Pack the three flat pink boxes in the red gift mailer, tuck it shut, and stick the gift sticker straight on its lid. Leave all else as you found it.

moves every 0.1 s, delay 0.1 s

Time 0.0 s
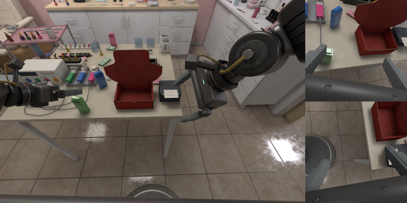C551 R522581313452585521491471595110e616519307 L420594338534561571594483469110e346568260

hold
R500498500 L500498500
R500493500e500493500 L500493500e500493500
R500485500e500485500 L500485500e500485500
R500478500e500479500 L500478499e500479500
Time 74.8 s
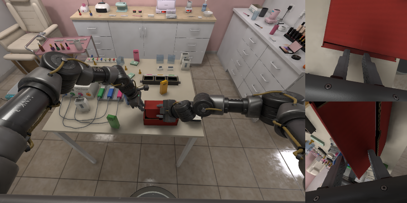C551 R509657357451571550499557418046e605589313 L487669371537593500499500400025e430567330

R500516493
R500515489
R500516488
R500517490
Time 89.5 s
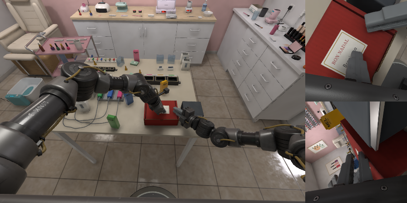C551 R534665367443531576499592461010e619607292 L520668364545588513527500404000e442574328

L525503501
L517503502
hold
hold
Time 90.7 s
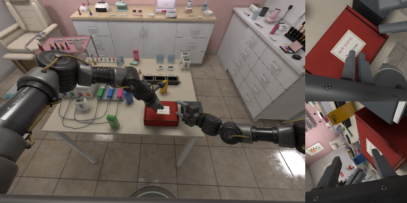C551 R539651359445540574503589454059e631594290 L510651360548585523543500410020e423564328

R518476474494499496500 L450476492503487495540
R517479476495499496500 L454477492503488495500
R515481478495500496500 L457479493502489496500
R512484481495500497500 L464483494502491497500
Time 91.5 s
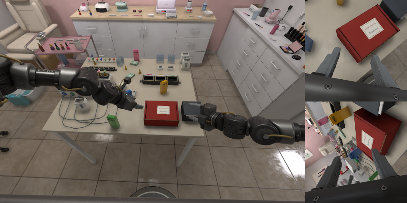C551 R548638345449552568511583445059e644580282 L482638356548578540564500423060e392559319

hold
R500500500 L500501500
hold
hold
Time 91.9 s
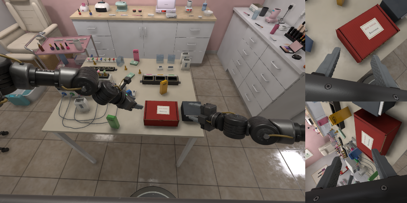C551 R548638345449552568511583445059e644580282 L482638356548579539564500423060e391559318

R499499499 L499500499
hold
hold
hold
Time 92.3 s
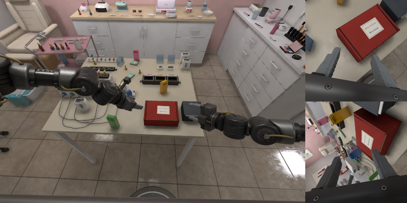C551 R548638344449552568511583445059e644580282 L482638356548579539564500423060e391559318

hold
hold
hold
hold
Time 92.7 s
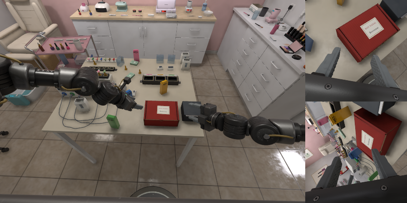C551 R548638344449552568511583445059e644580282 L482638356548579539564500423060e391559318

hold
hold
hold
hold
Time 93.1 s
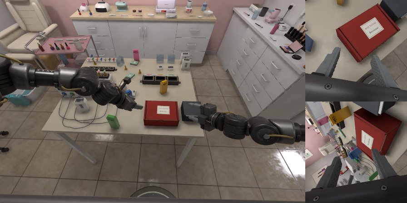C551 R548638344449552568511583445059e644580282 L482638356548579539564500423060e391559318

done
